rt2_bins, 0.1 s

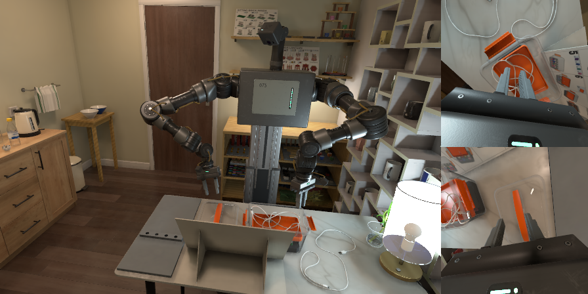R 300 -280 173, 26 24 -93, -6 -96 -27, 44. L 425 118 217, 5 3 -100, 67 -74 2, 20. Base. Camera 1417 -173 838, -93 -6 -36, -8 100 3

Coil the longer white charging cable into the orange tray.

0 128 128 128 128 128 128 154 123 119 126 126 130 143 209 128 128 128
